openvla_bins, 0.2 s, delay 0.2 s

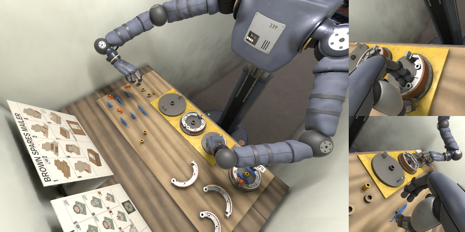R -212 -179 897, 12 69 71, 91 20 -35, 31, tips 15 24 124, 24 70 125, 7 70 126, -10 41 66, -21 39 59. L 199 162 802, 2 53 85, -2 85 -53, 30, tips 14 -24 124, 23 -70 125, 6 -68 124, -10 -41 61, -21 -40 56. Base. Camera 800, 3 -55 -83

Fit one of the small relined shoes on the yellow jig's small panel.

128 128 128 128 128 128 82 128 128 128 128 128 128 128 128 128 128 128 128 128 128 128 128 126 125 128 128 128 90 128 128 128 128 128 128 128 127 128 128 128 128 128 128 128 128 128 128
